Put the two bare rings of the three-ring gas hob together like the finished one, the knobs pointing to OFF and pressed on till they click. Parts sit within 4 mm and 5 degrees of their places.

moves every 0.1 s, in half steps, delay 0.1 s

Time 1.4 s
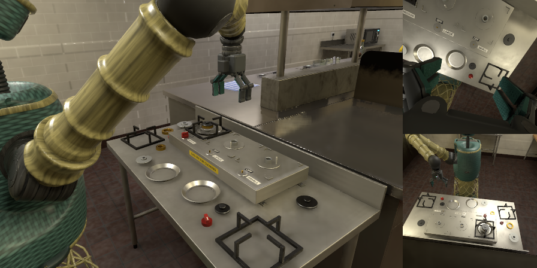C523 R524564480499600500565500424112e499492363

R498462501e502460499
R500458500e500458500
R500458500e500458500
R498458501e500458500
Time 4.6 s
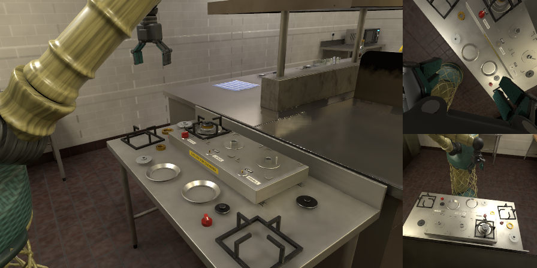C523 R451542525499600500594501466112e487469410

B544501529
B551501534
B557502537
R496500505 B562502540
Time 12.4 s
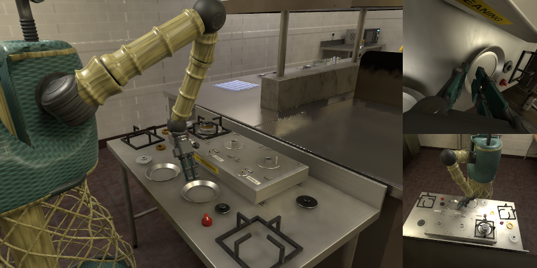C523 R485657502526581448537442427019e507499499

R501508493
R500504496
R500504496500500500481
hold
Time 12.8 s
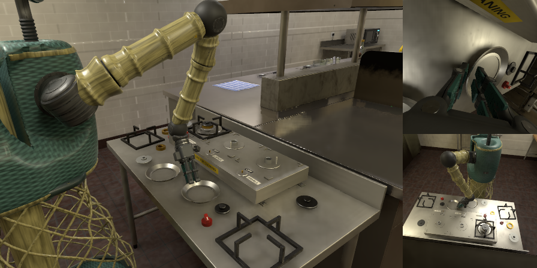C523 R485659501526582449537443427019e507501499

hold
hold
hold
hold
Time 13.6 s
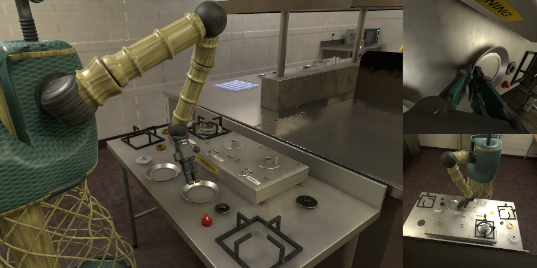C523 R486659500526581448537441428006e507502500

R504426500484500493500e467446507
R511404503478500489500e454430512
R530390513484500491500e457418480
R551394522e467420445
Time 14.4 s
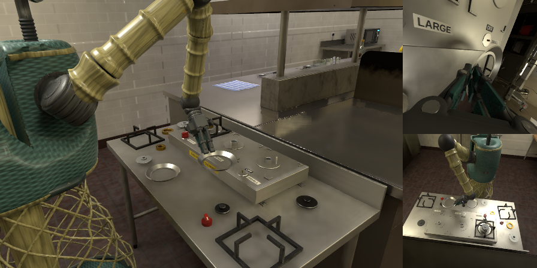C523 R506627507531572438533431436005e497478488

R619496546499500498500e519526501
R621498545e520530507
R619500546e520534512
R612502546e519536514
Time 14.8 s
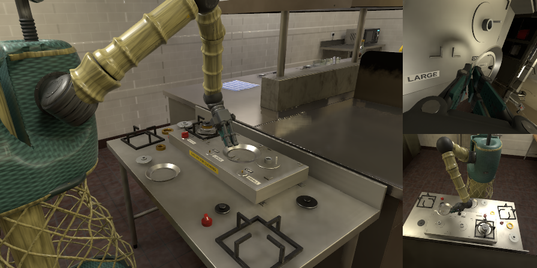C523 R531626517530572438533431436005e501483487

R600504541e519538517
R588504536e517536518
R570508528e514532517
R553510521e511528517
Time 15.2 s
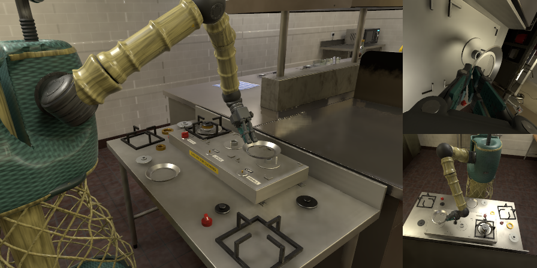C523 R552627525530572438533431436005e505491490

R533512514e509522513
R516510509
R506508503
hold
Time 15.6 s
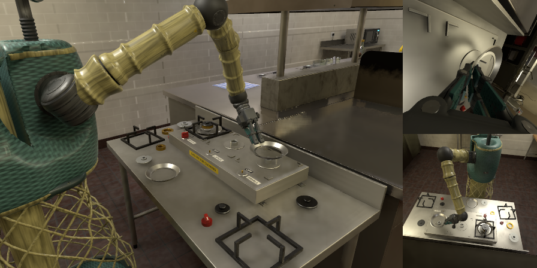C523 R558629528531572438533431436005e507495492

hold
hold
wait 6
R497510499497500499500
R498522496496500497500
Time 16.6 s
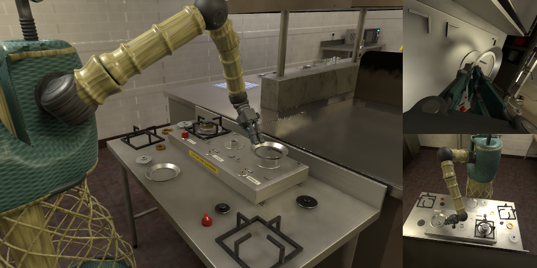C523 R558630528531572438533431436005e507496492

R499534498
R498538501e508528514
R498536501e509526509
R498530501e508522510
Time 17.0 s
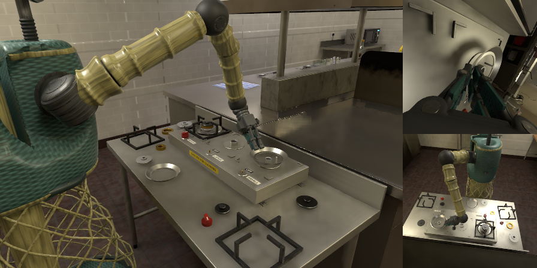C523 R558637528532571437532429437005e508500496

R498522501
R498514501
R498508501
R500506500
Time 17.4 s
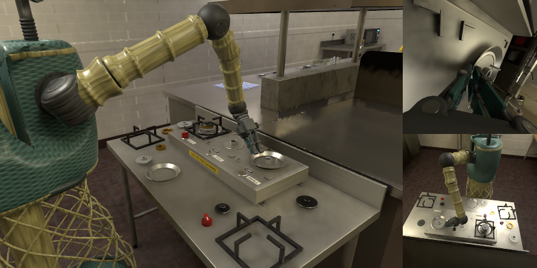C523 R558642528532571437532429437005e510504498

hold
hold
R500500500
hold
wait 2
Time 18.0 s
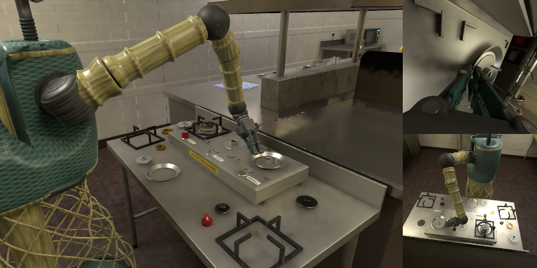C523 R558642528532571437532429437005e510504498

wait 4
R500500500500500500510
R500500500500500500506
hold
hold
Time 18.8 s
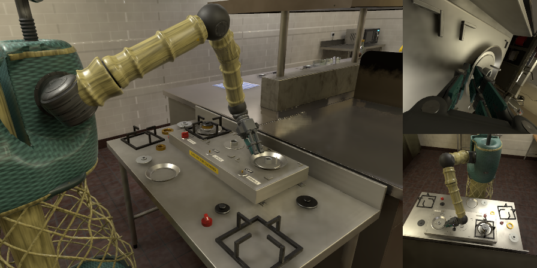C523 R558642528532571437532429437011e510504498

R499500503500500500506
R497498506
R492492511500500500508
R489484517
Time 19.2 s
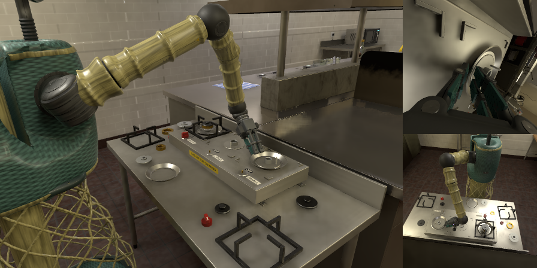C523 R558641528532571437532429437018e509504498

R486474519
R478468510502500499500
R466466496504498500500e490464478
R436472483516494507500e495448441
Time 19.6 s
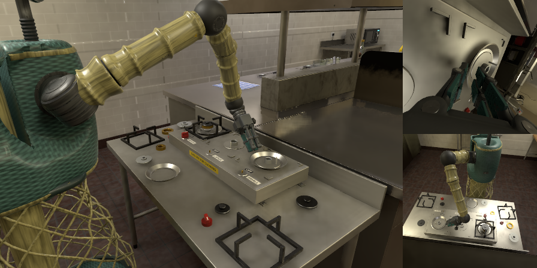C523 R554636531532571437532430437020e507500499

R408480473528488517500e501438402
R389488468539482524500e508444361
R384496468547480531500e515464332
R389502472550480537500e515484323
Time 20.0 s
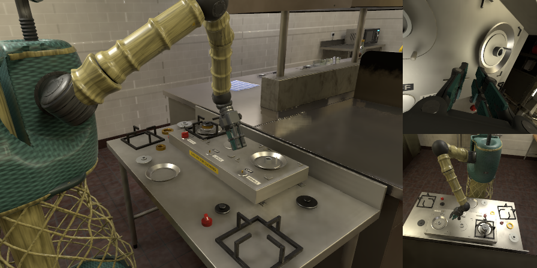C523 R534632526528587458547450427020e507488480

R396506477548478538500e503484348
R398506476547478540500e490482373
R396504477546478543500e488492379
R393504476546476546500e497520369
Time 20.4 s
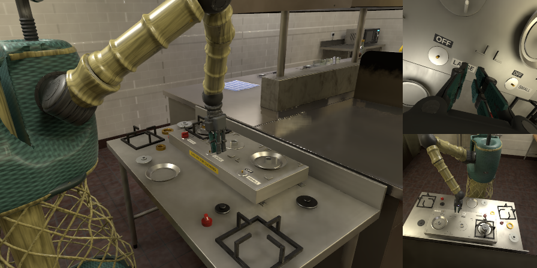C523 R511633520505600494567492426020e507484449

R393506472542476548500e507552359
R390508469540478549500e512578356
R383510471538478548500e514592367
R390512474531482540500e512592393
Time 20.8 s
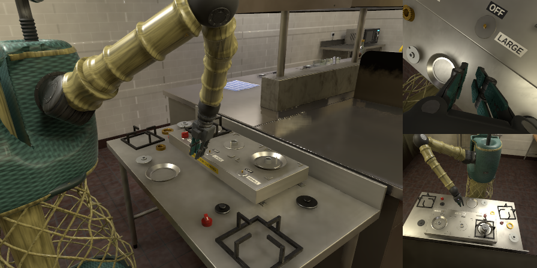C523 R488634514471593523573537442020e507491421

R405514477522486531500e512592414
R434516484511492519500e511566449
R463516491505496509500
R483510498
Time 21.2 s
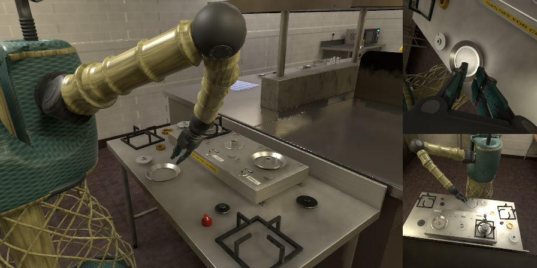C523 R471637510452582531569557455020e509508404

hold
R499500498
hold
hold
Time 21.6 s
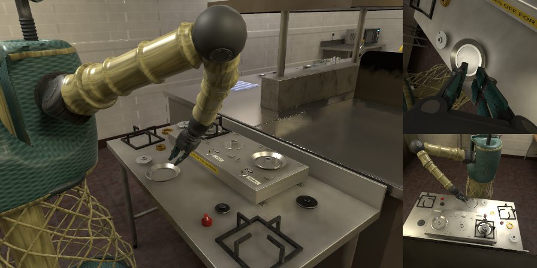C523 R469638510452582532569558456020e510509404

hold
hold
R498500501
hold
R499510503
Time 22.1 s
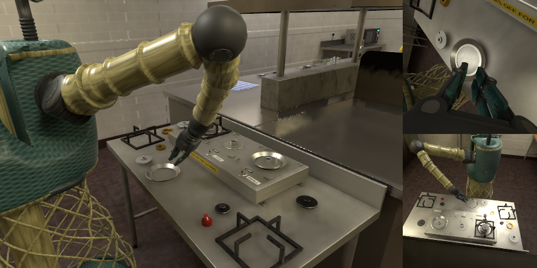C523 R469638510452582532569558456020e510509404

R498528505
R498552505
R498570505
R496574505
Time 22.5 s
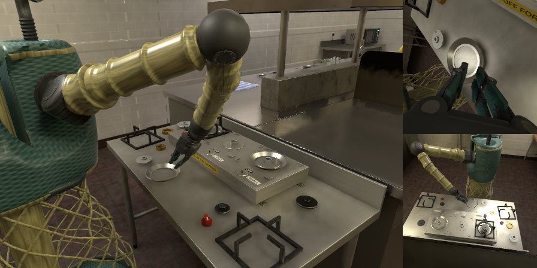C523 R469644511452582531569558456020e513512408

R490564508e528536546
R486546508e519526540
R487528509e513514532
R491512505
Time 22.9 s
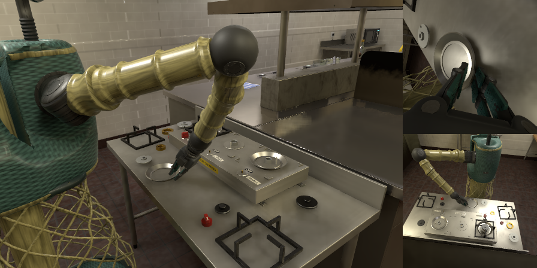C523 R468658512451582531568558455020e519520418

R496504502
hold
R496504502500500500480
hold
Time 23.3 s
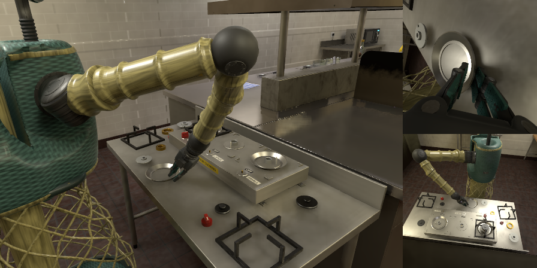C523 R467659512452582531569557455020e520520421

hold
hold
hold
hold
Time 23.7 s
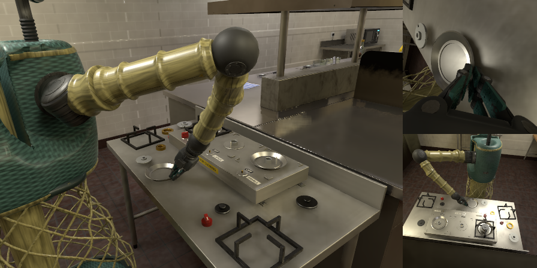C523 R466659513452582532569558456006e520521421

hold
R500480500502500504500
R500454500505502509500
R504426500509502516500e471506411
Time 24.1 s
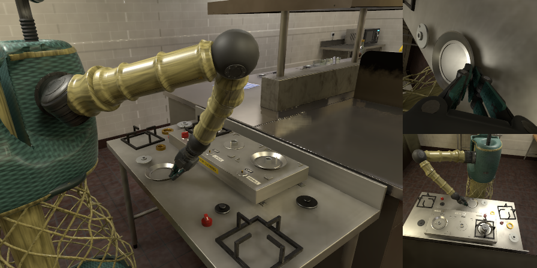C523 R466658513450580532567560456005e519522417

R510402506513500520500e463514395
R531392515510498515500e463508411
R555396522e470490446
R581418535e488484486
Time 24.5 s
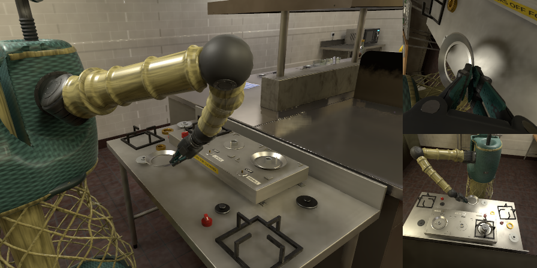C523 R470639514442572538561569461005e512523398

R599442544e503490514
R613468548e517498534
R617488547
R617498547
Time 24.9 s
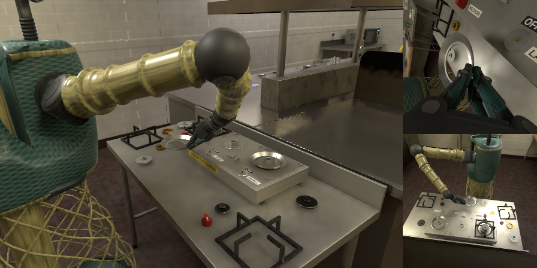C523 R490626522441572537560570461005e512520399

R618498549
R618498549
R617498547e525512566
R615500547e524516569
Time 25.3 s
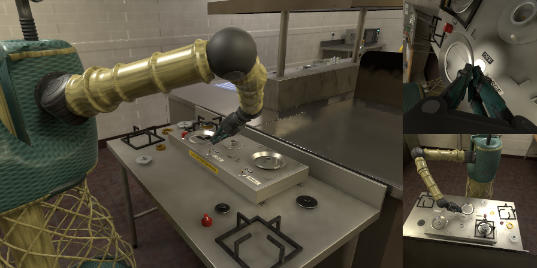C523 R516626532441571538560570461005e518520413

R612502546e523518572
R601502543
R586506535
R567508527
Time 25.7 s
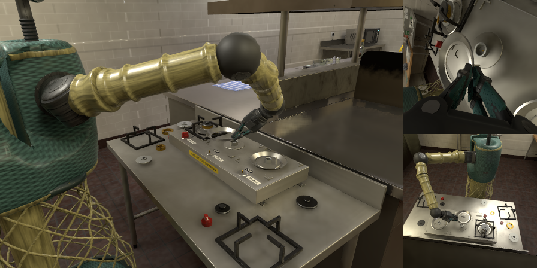C523 R540626541441571538560570461005e523524429

R553510521
R533512514
R516512507
hold
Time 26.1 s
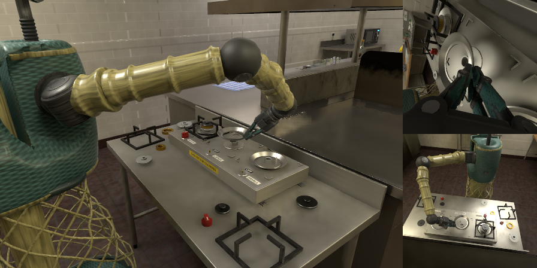C523 R552629546441571538560570461005e525527438

R500500500
hold
hold
hold
hold
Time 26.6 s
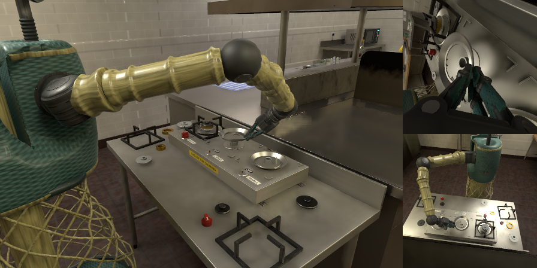C523 R552630546442572538560570461005e525528439

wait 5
R498496501
hold
R498498501
hold
hold
R497510504504500503500
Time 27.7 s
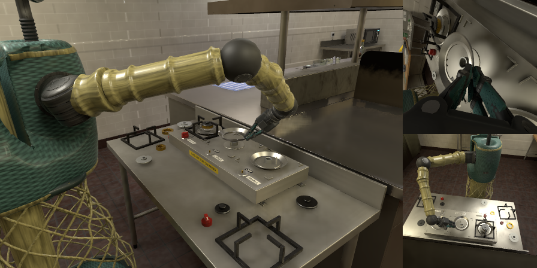C523 R552629546442572538560570461005e525528439

R496522505
R496534505
R497538504
R498536501
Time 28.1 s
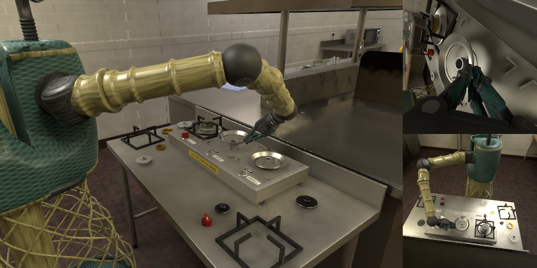C523 R552635547441571539559571462005e526531440

R498528501
R498522501
R498514501
R498508501
